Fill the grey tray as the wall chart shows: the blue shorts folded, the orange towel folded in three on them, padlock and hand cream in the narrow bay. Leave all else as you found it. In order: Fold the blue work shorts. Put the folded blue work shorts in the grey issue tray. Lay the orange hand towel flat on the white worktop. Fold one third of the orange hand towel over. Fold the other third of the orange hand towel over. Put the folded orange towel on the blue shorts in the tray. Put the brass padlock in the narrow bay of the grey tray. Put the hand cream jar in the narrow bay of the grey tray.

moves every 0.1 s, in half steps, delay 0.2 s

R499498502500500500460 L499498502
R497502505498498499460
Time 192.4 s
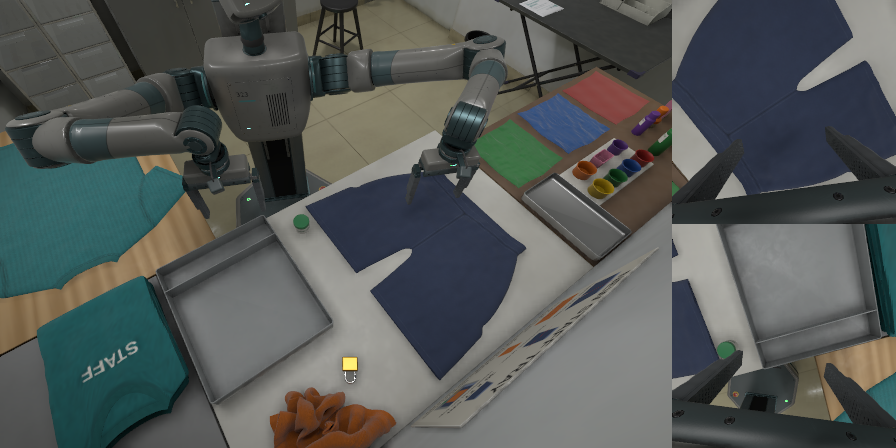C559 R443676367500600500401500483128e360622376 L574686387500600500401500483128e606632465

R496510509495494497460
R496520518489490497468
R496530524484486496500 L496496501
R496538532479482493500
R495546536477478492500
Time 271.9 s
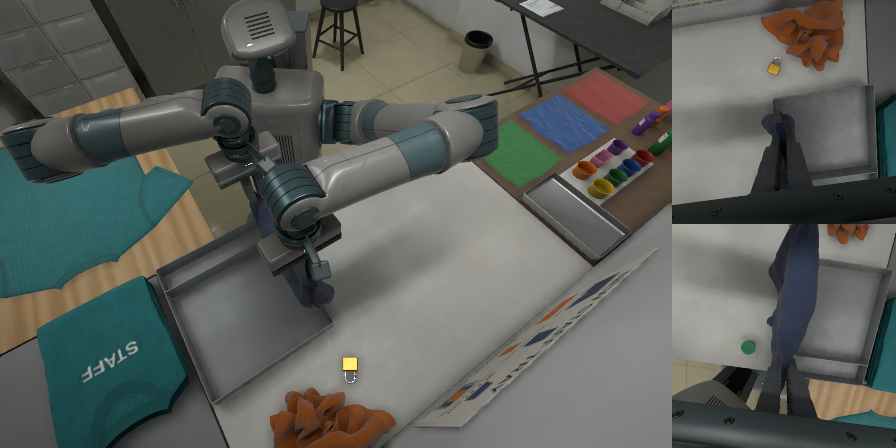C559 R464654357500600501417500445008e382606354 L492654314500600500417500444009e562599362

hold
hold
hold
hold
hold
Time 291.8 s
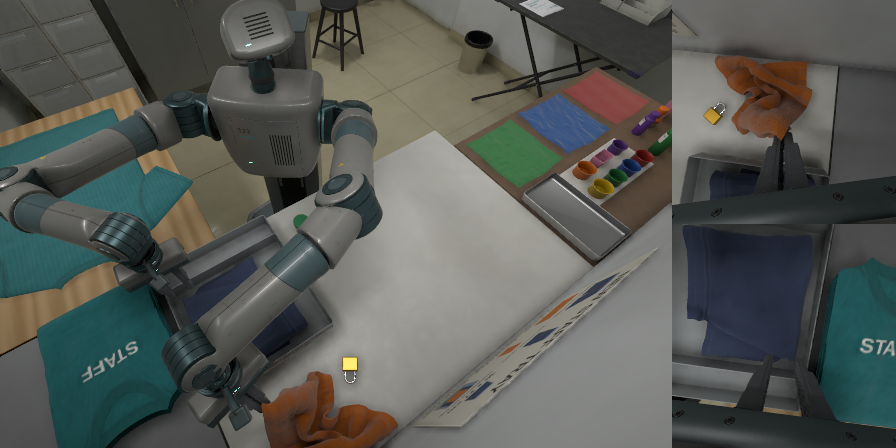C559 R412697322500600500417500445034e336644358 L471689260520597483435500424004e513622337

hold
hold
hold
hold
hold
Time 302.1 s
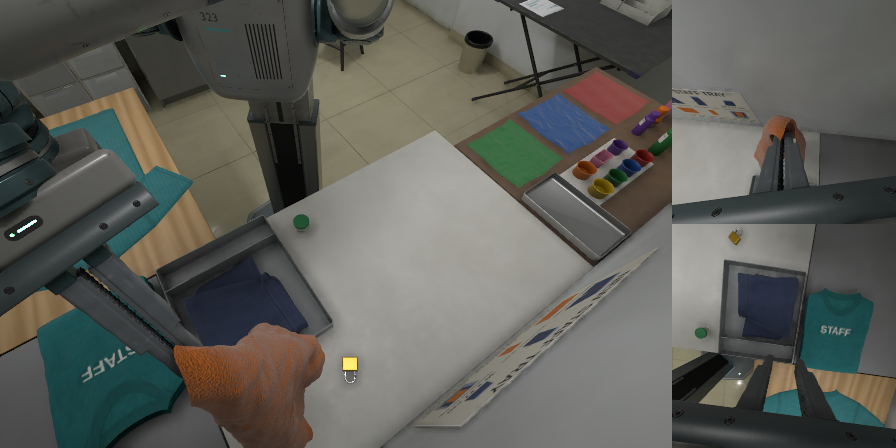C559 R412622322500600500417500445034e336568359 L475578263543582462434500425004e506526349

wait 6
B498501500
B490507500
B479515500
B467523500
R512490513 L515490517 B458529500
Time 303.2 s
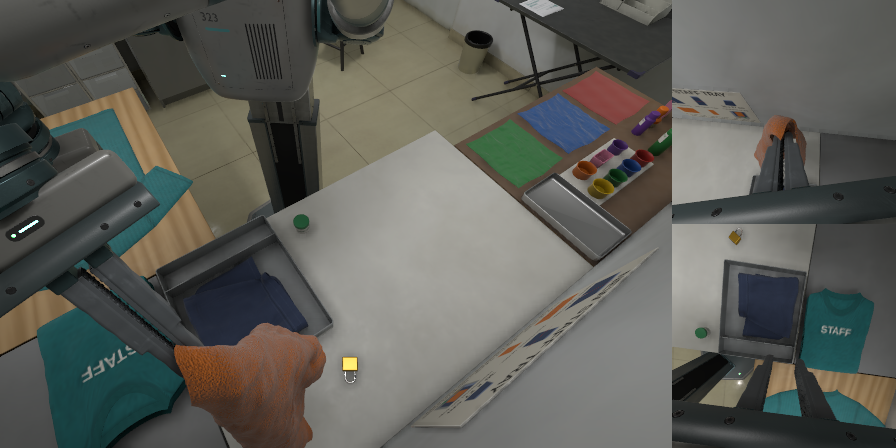C559 R412622323501600500417501445034e337568360 L475578263544582462434501425004e507526351

B451534500
B447536500
B446536500
B449535500
B456531499
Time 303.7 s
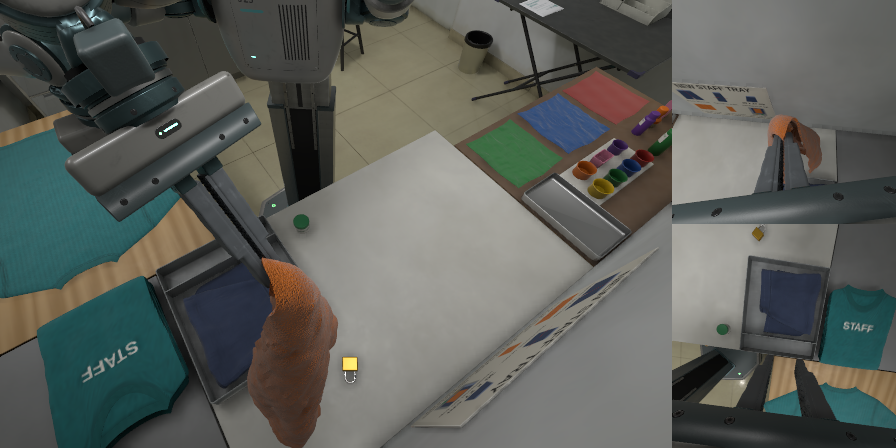C559 R430621345500600500417500445034e354568380 L493577286543582462434500425004e525525371

B464525500
B474518500
B485510500
hold
hold
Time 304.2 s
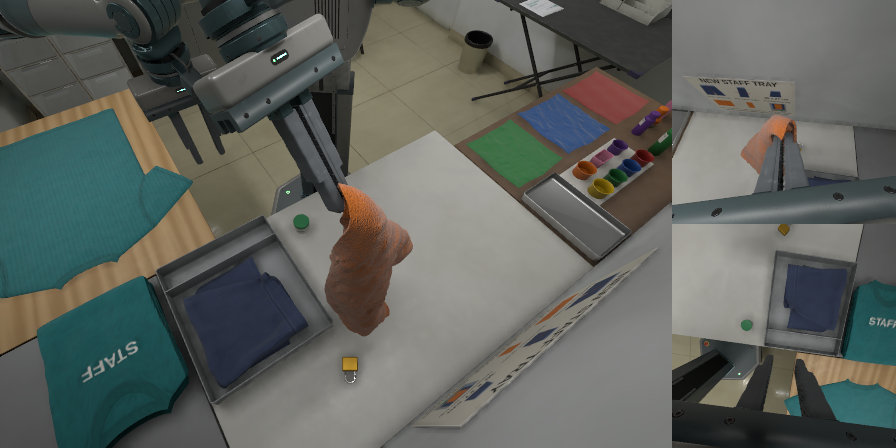C559 R446621365500600500417500445034e370569401 L509577306543582462434500425004e539526391

hold
hold
hold
hold
hold
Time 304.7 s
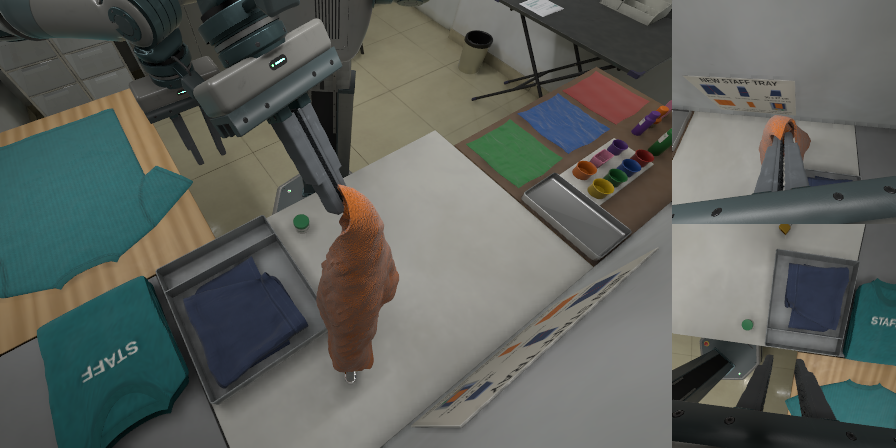C559 R445622365501600500417501445034e370569402 L507578305544582462434501425004e540526392

hold
hold
hold
hold
hold
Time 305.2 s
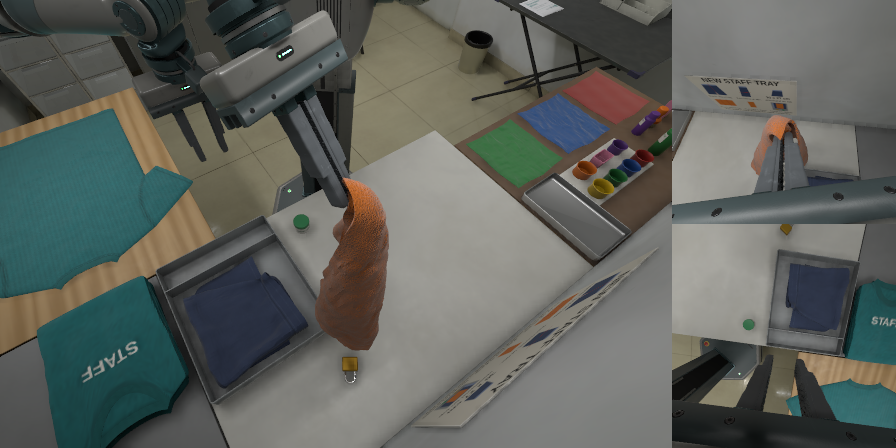C559 R446622366500600500417500445034e370568402 L509578306543582462434500425004e540526393

hold
L500506515
L494516522502502501500
L488528539503502503500
L485538552506502507500
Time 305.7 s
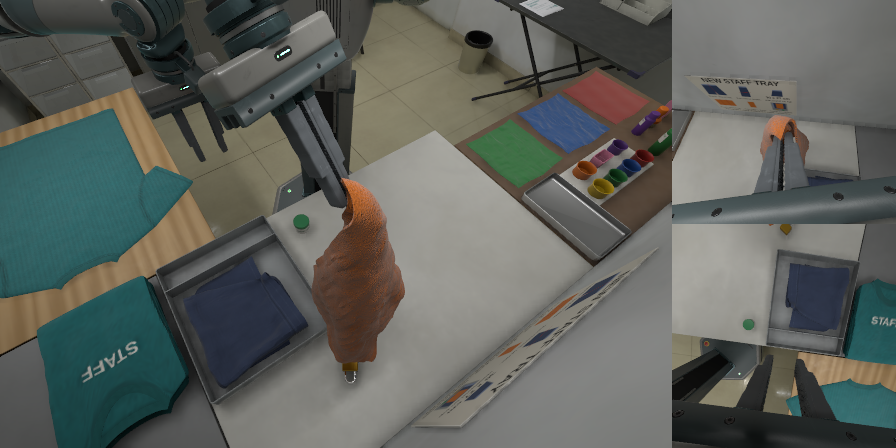C559 R446621366500600500417500445034e370568402 L508578307543582462434500425004e541526393

L484548564506502509500
L487554572508502508500
L488560576508502508500
L490562577508502508500
L493566574509502510500
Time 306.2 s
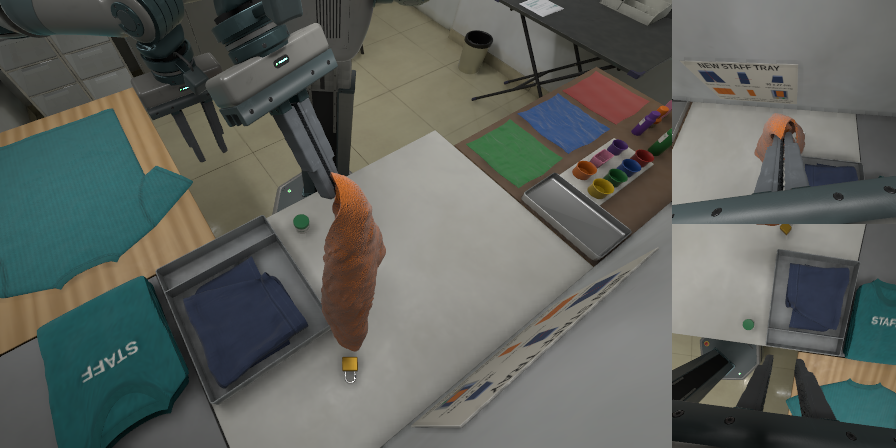C559 R445622366500600500417500445034e370568402 L505586316540584464433500426004e546524393

L497566573509502510500e536506496
L503570572509502510500e538508494
L507570571509504510500e538510494
L512572567511504509500
L517574564511504509500
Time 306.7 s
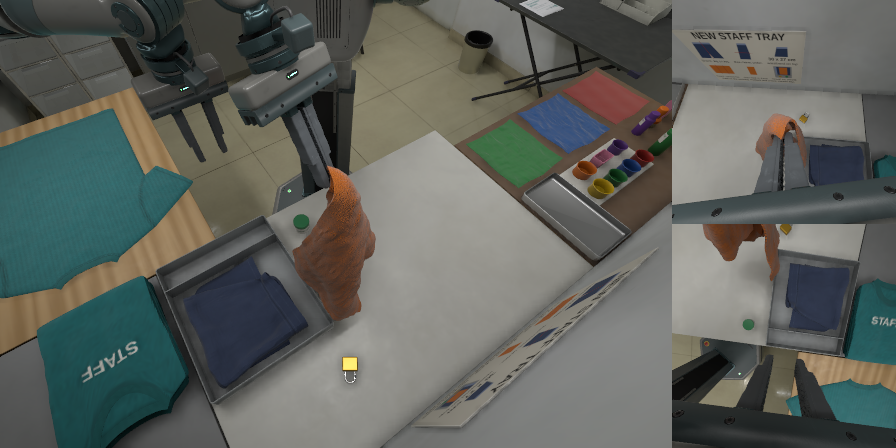C559 R445622366500600500417500445034e370569402 L503600331534588468432500427004e554524393

L523576560511502509500
L528576557508502508500
L533576553508502506500
L539574552505502505500e543526490
L544572548505500505500e545524492
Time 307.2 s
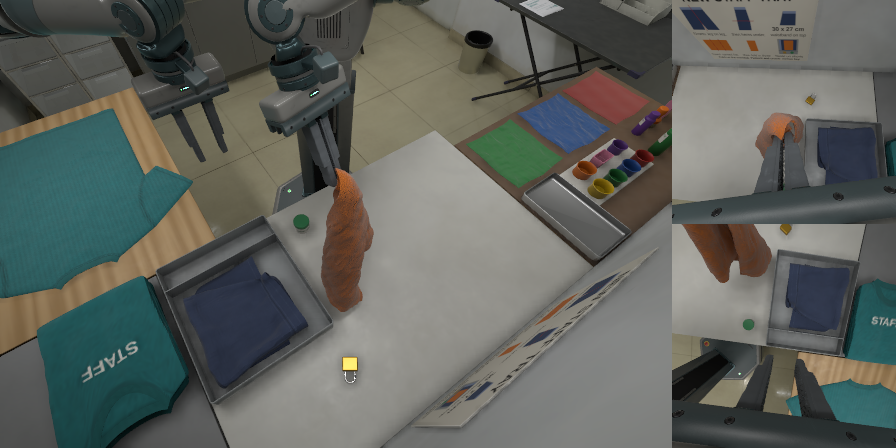C559 R446622366500600500417500445034e370568402 L507616344527592473430500428004e564527392

L548570547504500505500
L553568543505500505500
L557566542
L559562542505500503500
L562562543503500503500
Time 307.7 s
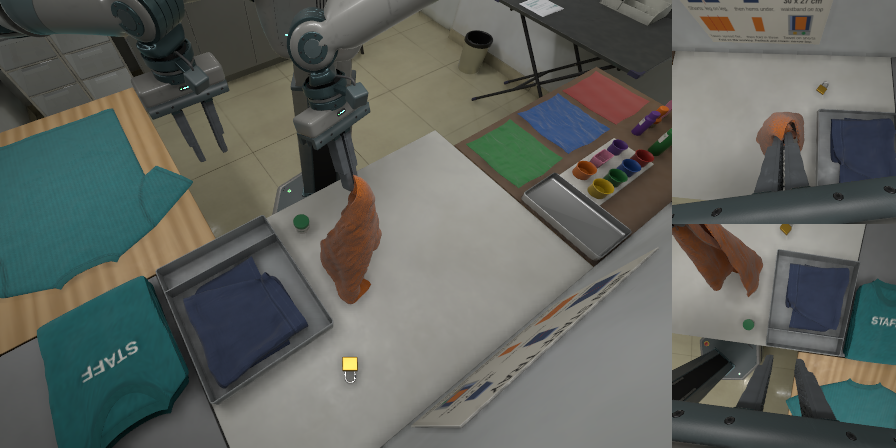C559 R446621366500600500417500445034e370568402 L515631353524594476430500429004e574532390

L562560545503500503500
L562560545503500503500
L562558545503500503500e568554498
L564558545e572562499
L564558545505500503500e579572501
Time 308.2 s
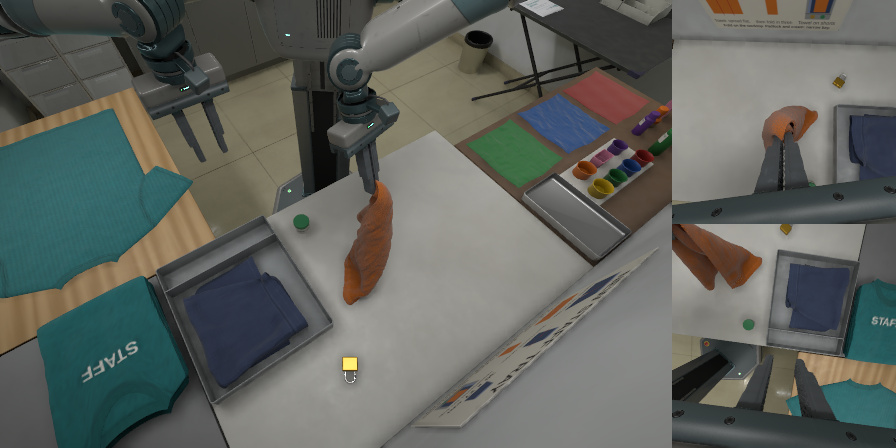C559 R446622366500600500417500445034e370568402 L528644361522595478430500429004e586538390

L564558545e582580505
L564558543505500503500e577578510
L562560543e576572514
L562560543502502501500e576580519
L560562544502502501500e575580523
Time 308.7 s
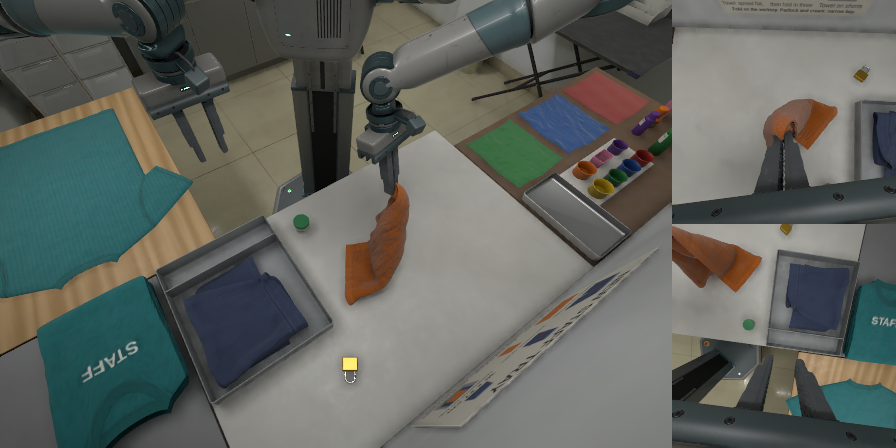C559 R446622366500600500417500445034e370569402 L541657370520596481430500428004e602552391

L560562544503500503500e577584531
L559564542503500503500e574586536
L559564542503500503500e571580541
L557564542503500503500e566572544
L557564542503500503500e571572553
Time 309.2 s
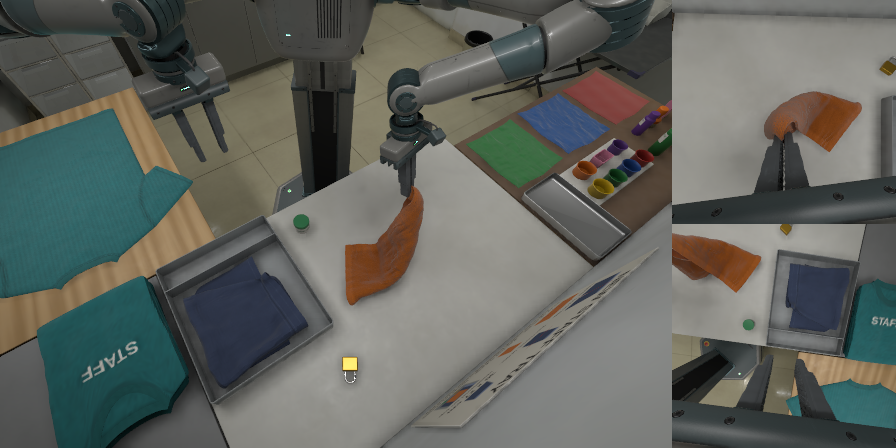C559 R446621366500600500417500445034e370569402 L553670378517597483430500428004e618569397

L557564542505500503500e565574557
L557566540505502503500e559568558
L557566540503500503500e556564561
L554568539503500503500e553560564
L552568540503500503500
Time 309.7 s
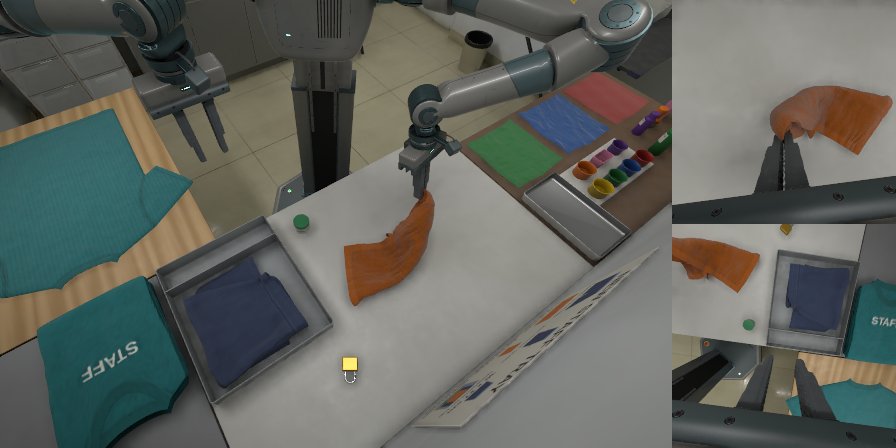C559 R446621366500600500417500445034e370569402 L565684386515598485430500429004e632584408

L552570538505500503500
L549574536505500505500e539542560
L547574535505500505500e535544559
L544576533506500507500
L541572530
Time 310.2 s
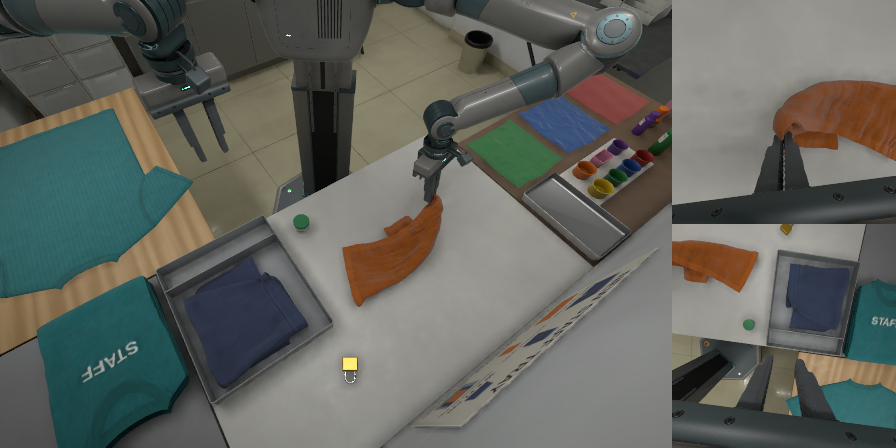C559 R446621366500600500417500445034e370569402 L577699394512599488430500428004e642595420

L536566525504500505500
L529554521504500505500
L521540517
L511524511
hold
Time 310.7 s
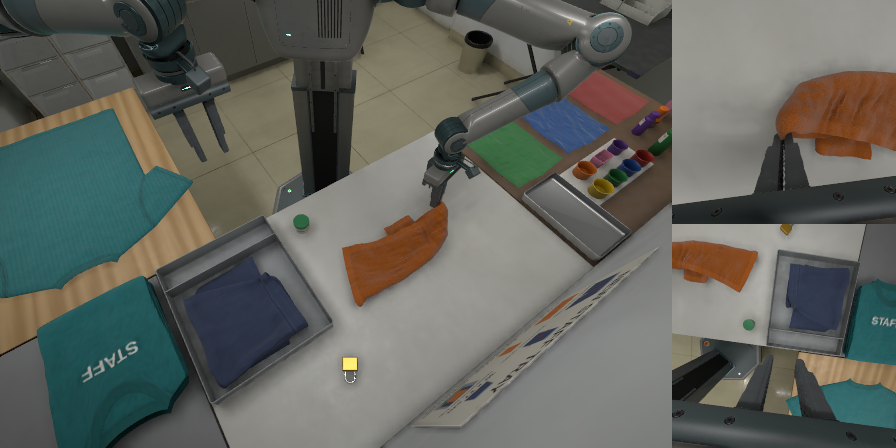C559 R446621366500600500417500445034e370569402 L585713399508599492430500428004e647601430

hold
hold
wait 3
L496498501
L494498500
hold
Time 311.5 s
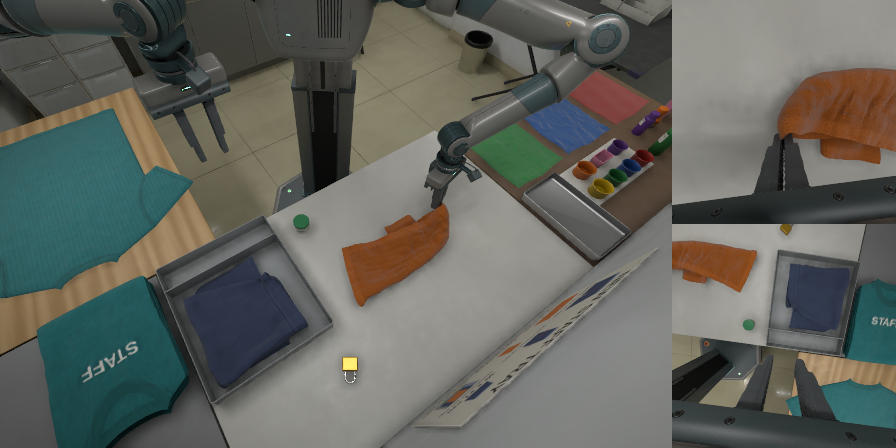C559 R446621366500600500417500445034e370569402 L587717400507599492430500428004e648602431

hold
hold
R509508504500502500510
R524518504
R545536504500504500500
R561548504500504500500
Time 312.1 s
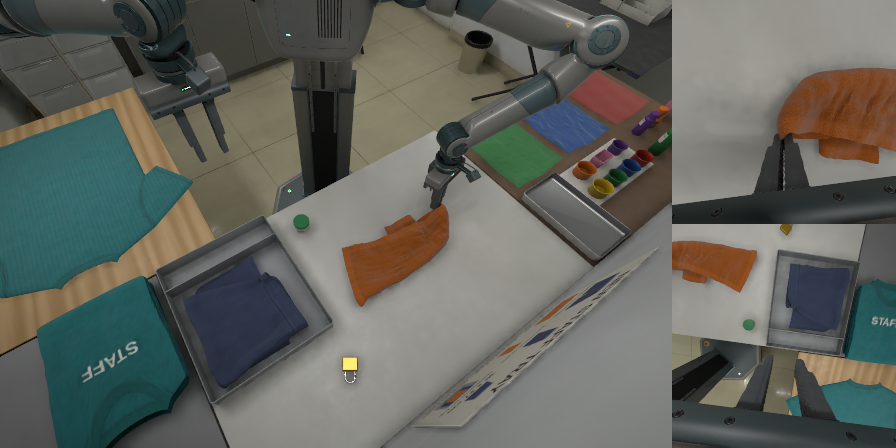C559 R446622366500600500417500445034e370569402 L586717400507599492430500428004e647603431

R574560505500506500500
R582568505500508500500
R585574506500508500500
R585578506499508498500
R583580506499508498500e569540463
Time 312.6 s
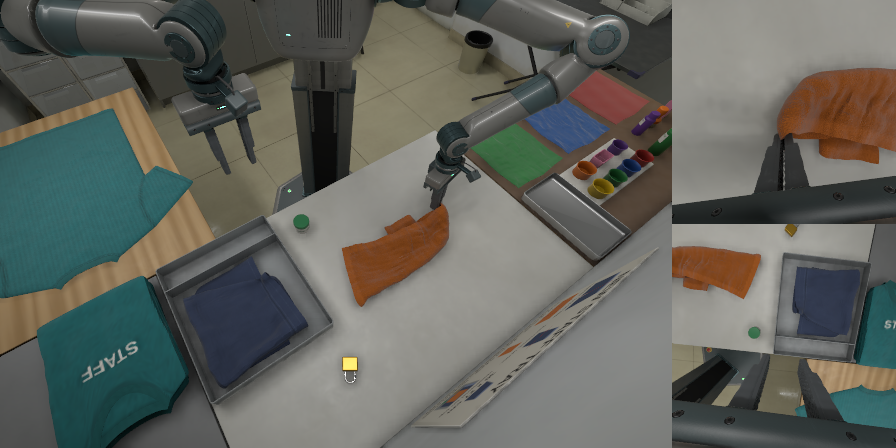C559 R459632366500600500415500448044e379573395 L586717400507599492430500428004e647603431

R582582505499508498500
R580582505498508499500
R578584506498508501500
R576586504498508499500
R573588503499508498500
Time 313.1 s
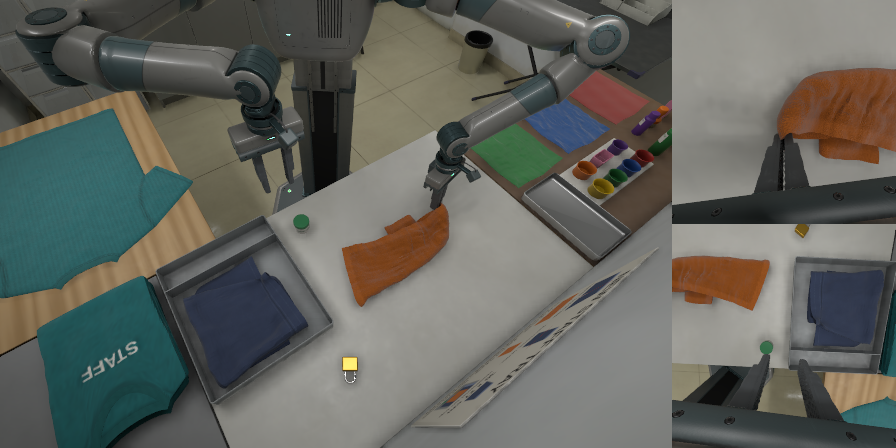C559 R476649366500600501412500453044e394582387 L586717400507599492430500428004e647602430

R571590503499508498500
R569592504500508500500
R569592504500508500500
R569594504499508498500
R567594502498508499500
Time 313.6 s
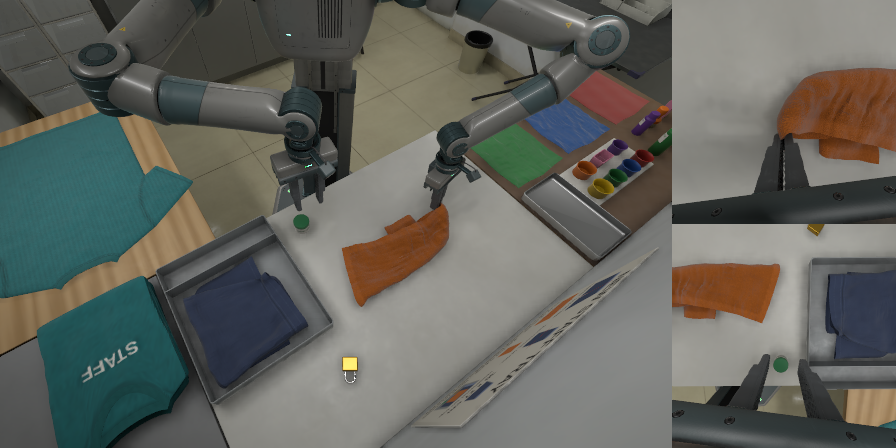C559 R492667366500600500409500458044e409593382 L586717400507599492430500428004e647602430

R565596503498510499500
R561596502498510499500
R561598502499510498500
R559598503499508498500
R561598502499508498500
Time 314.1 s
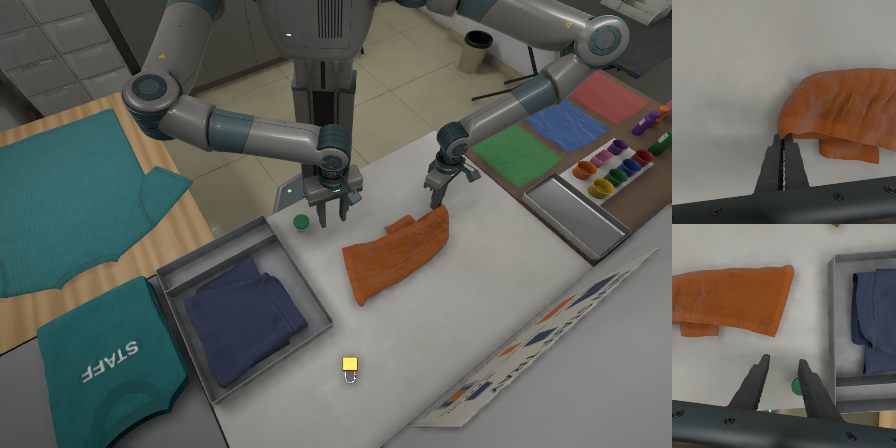C559 R506687367500600500407500464044e424606381 L586717400507599492430500428004e647602430

R556598501498508501500
R550600501498510501500
R535598501
R521594502498506499500
R509578502
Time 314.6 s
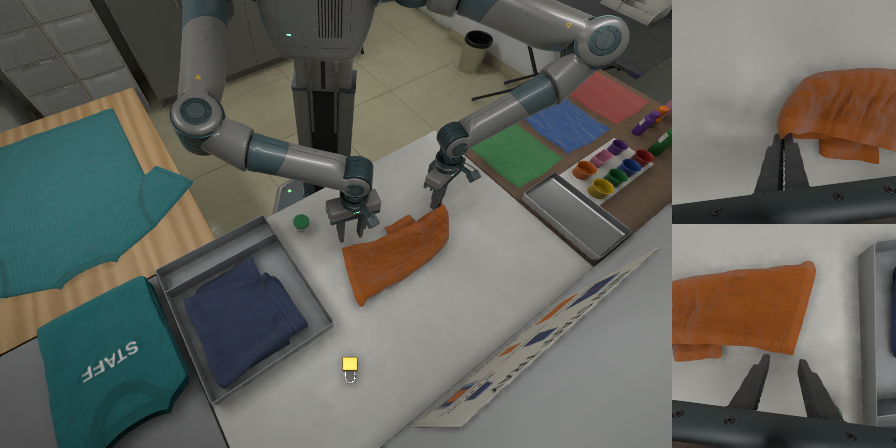C559 R518708366499600501405500470044e438620384 L586717400507599492430500428004e647603430

R502560501
R500534500
R498514501
hold
hold
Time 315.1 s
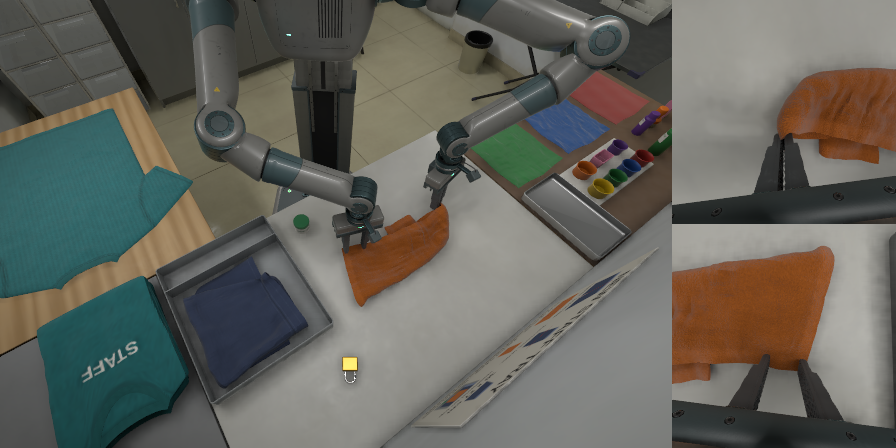C559 R521724366500600500404500473044e444629388 L586717400507599492430500428004e647603430

hold
hold
hold
R497498503
R495498504
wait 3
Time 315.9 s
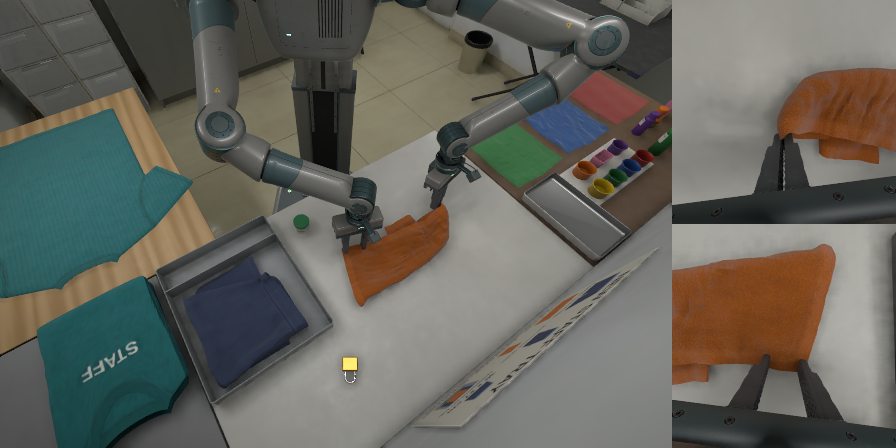C559 R521725366500600500404500473044e443629388 L586717400507599492430500428004e647603430

hold
R498500501
R498502501
R499504502
R499506502
R499506502
R499506502
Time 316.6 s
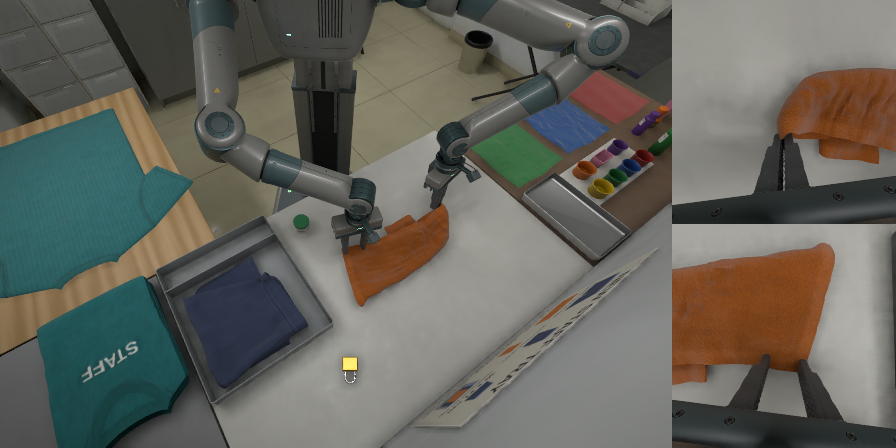C559 R521725366500600500404500473044e443629388 L586717400507599492430500428004e647603430

R499506502
hold
R498504501
R499504502
hold
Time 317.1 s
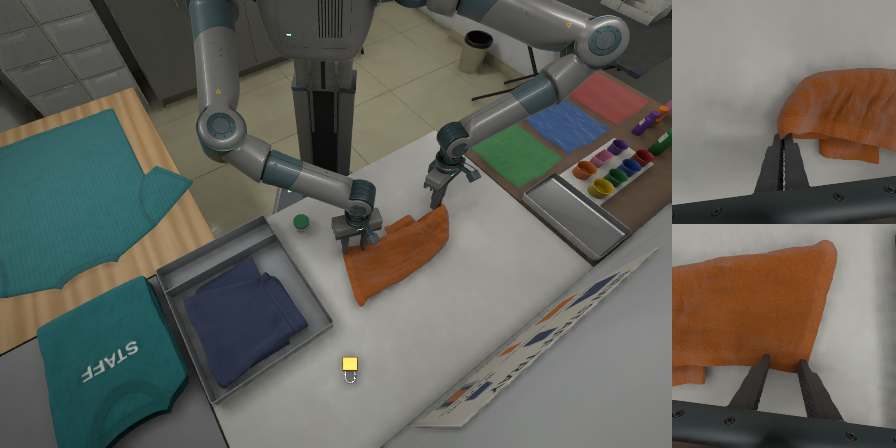C559 R521727366500600500404500473044e444630389 L586717400507599492430500428004e647602430

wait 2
R499502502500500500490
R499502502500500500490
R498502501500500500490
R496504501500500500490
R496502501500502500490
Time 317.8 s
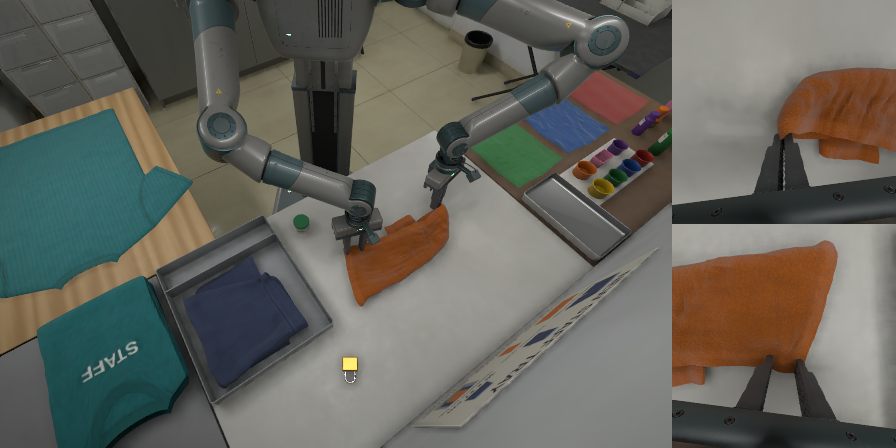C559 R521727366500600500404500473026e444630389 L586717400507599492430500428004e647603430

R497502503500502500490
R497504503500500500492
R497504503500500500492
R497504503500500500494
R497502503500500500495
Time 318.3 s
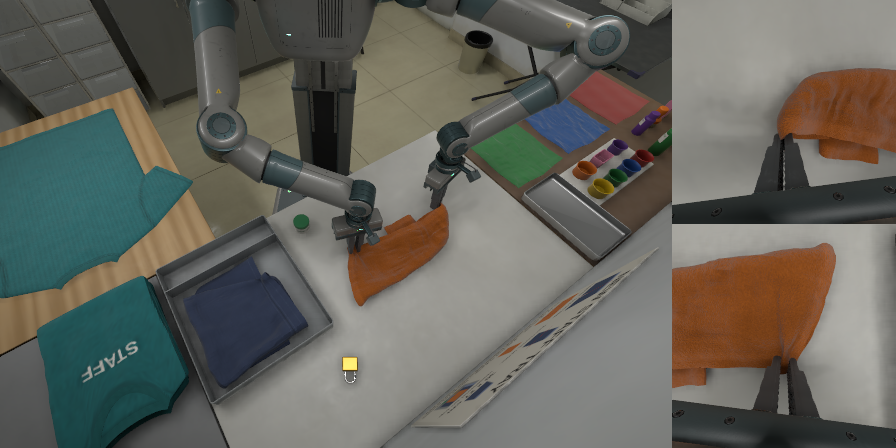C559 R521727366500600500404500473010e444630389 L586717400507599492430500428004e647603430

hold
hold
R497504503
hold
R497504503500500500490
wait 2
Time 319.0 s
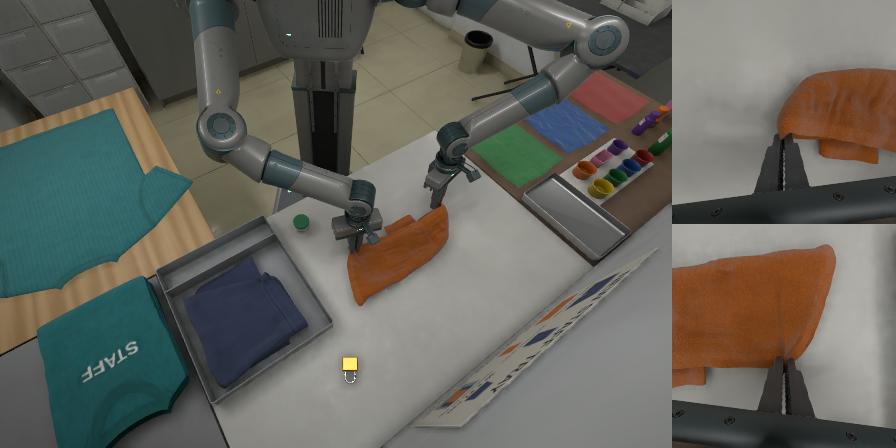C559 R521727366500600500404500473005e444630389 L586717400507599492430500428004e647603430

hold
hold
R496502501
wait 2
R496490501 L499492502500504500500
R496476501 L498486501500506500500
R498456499498498501500 L496478501500510500500
R499438498 L496472501500512500500
R501422496496496499500 L494464502500514500500e509494516
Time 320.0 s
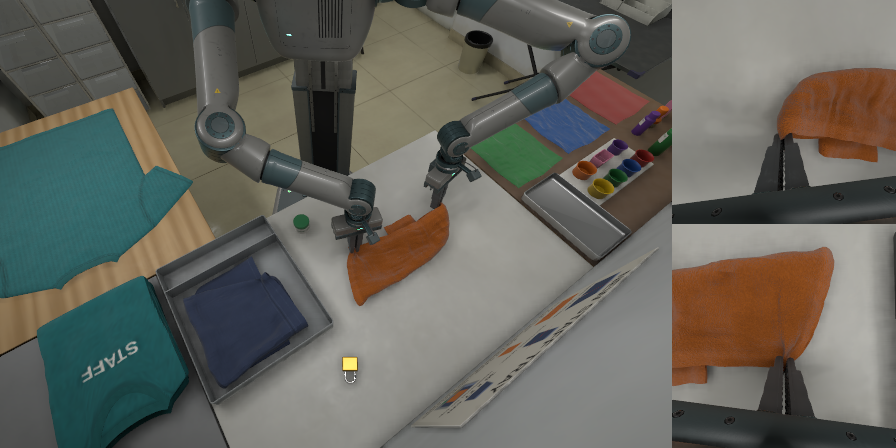C559 R521725366500600500404500473004e443630388 L586716400507599492429499430004e647602431

R502412493 L496458501500516500500e510492520
R502406493496496499500 L496452501500522500500
R506404490496494499500 L498448501500526500500
R506406490496492499500 L498444499500530500500
R507406488495492497500 L499442498502532499500
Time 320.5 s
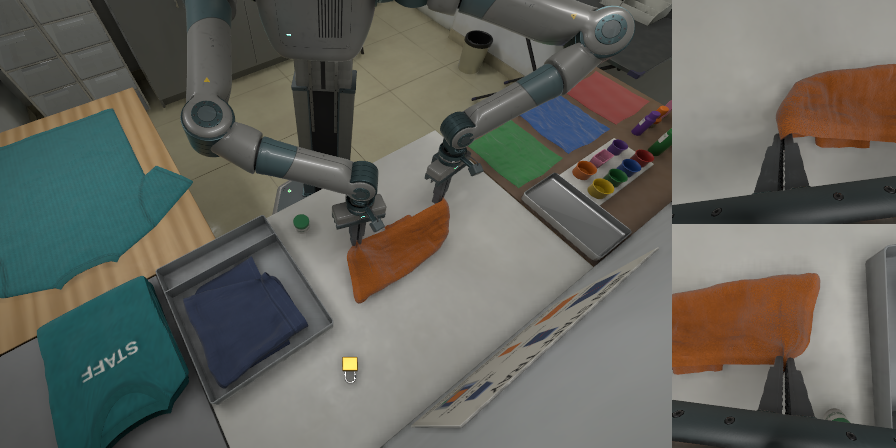C559 R522709365501600497404500470004e441621385 L586708400506599492421499438004e649600434

R506406486495492497500 L501438496502534499500
R508406485495492497500 L502436493500536500500
R510408483496492499500 L504432493500536500500
R510408483496492499500 L506430492499536498500
R513408480495492497500 L508428490499536498500
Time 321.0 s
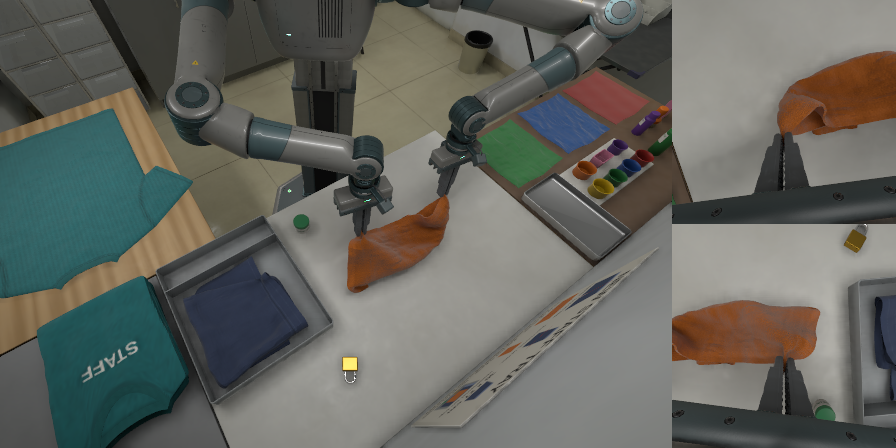C559 R523690361503600494406500465004e439609382 L586696398504600491409499458004e652595440

R513408478495492497500 L508426490500536500500
R514410475495492497500 L507424488502534499500
R514410475493492498500 L509422487502534499500
R516410475493492498500 L510418485502534499500
R518410474493492498500 L512416484500534500500
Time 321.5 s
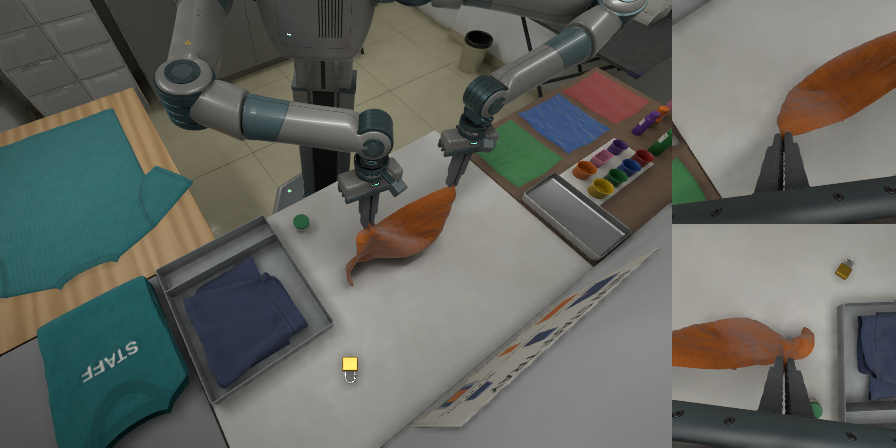C559 R526671356504599491408500460004e440597380 L588681396501600491402500482004e655591447

R519410472495492497500 L514412484500534500500
R519414472495492497500 L514412484500534500500
R517420472495492497500 L514416484500532500500
R515428473496492499500 L512424484500528500500
R513442480496494499500 L511436487499522498500
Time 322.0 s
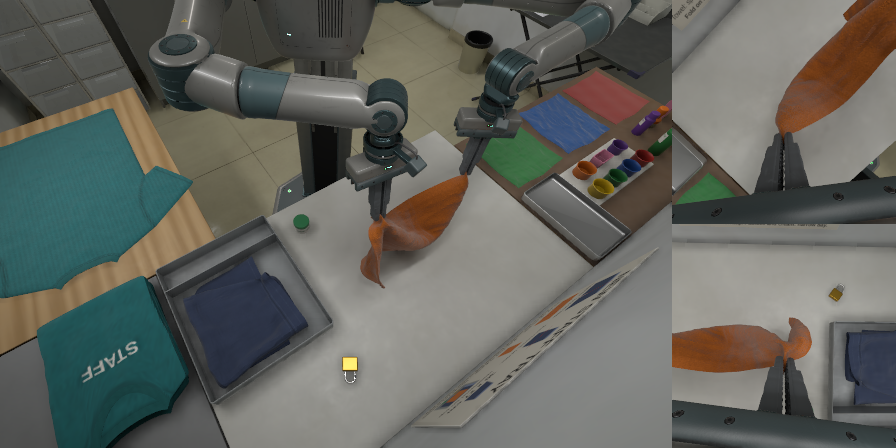C559 R531654350507599487410500456004e443586380 L591664392499600491400499506004e656588452

R510456485 L508452492499518498500
R504472493498498499500 L503470497
R499486498 L500484500
hold
hold
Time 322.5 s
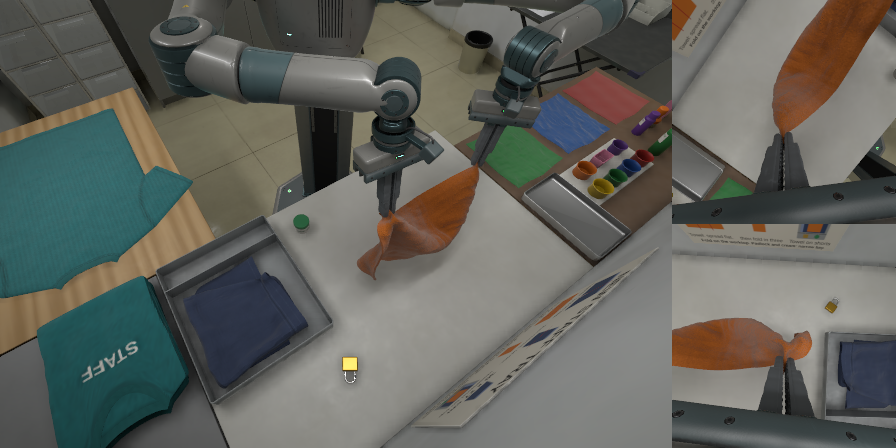C559 R533644346508599485412500453004e446580381 L593653390498600491402500519004e657586454

hold
hold
hold
hold
hold
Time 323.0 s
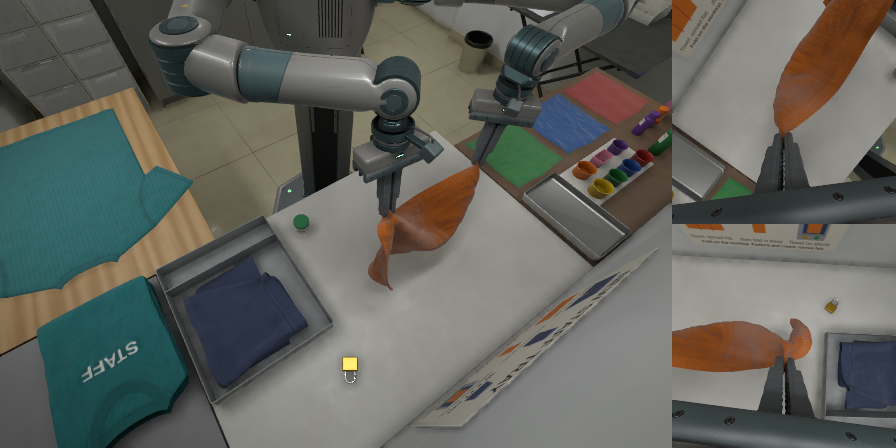C559 R533644346508599485412500453004e446580381 L593653390498600491402500520004e657586453

hold
hold
hold
hold
hold
